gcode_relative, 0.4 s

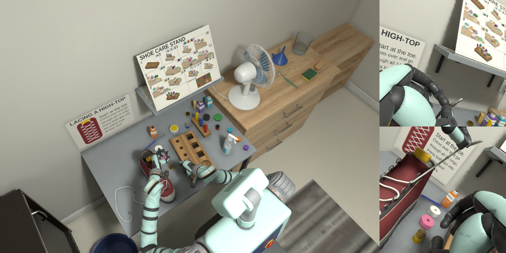R 469 -26 147, 25 21 -95, 97 -6 24, 7, tips 15 26 90, 15 53 92, 5 37 62. L 557 5 249, 16 -94 -31, -98 -11 -17, 0, tips 15 -31 91, 17 -44 92, 5 -38 54. Base. Camera -18 365 1505, 42 -36 -83, -62 -78 3

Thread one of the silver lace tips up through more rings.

T1 G91 G1 X-15.4 Y4.0 Z-2.8 A2.9 B7.3 C0.9 S7.0
T2 G91 G1 X6.0 Y3.4 Z48.2 A-8.3 B6.0 C2.1 S0.0
